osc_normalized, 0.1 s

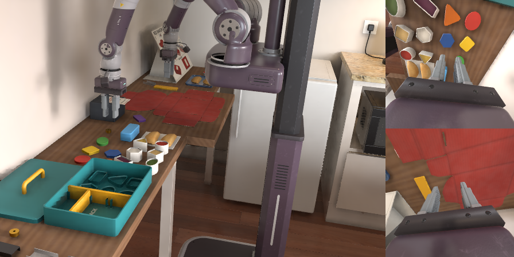R 427 -530 112, 0 -1 -100, 4 100 -1, 51. L 443 190 147, 0 1 -100, 100 -1 0, 24. Base. Camera -88 1534 669, 17 -92 -37, -98 -20 6

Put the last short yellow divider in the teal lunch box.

[0.000, 0.000, 0.000, 0.000, 0.000, 0.000, -0.08, 0.000, 0.000, 0.000, 0.000, 0.000, 0.000, 0.49, 0.000, -0.152, -0.001]
